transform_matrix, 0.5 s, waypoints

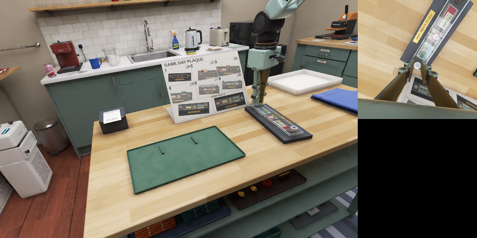R 987 -4 65, 0 0 -100, -25 97 0, 25. Camera 331 615 464, 83 -26 -50, -34 -94 -9
matrix: -0.967 -0.254 -0.001 0.987 -0.254 0.967 -0.001 -0.004 0.001 -0.001 -1.000 0.065; gripper: 0.025

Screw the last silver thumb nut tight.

matrix: -0.968 -0.252 -0.001 0.987 -0.252 0.968 -0.001 -0.005 0.001 -0.001 -1.000 0.066; gripper: 0.037
